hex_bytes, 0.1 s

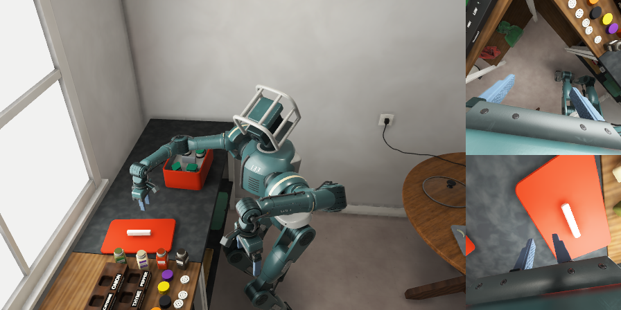R -437 1214 1311, -2 100 2, -27 1 -96, 35. L 27 983 804, 0 100 0, -39 0 92, 110. Base. Camera 1351, -1 58 81, 100 2 0

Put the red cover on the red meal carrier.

7CD8FA8797FC82174CADC800800800800800800000800800800
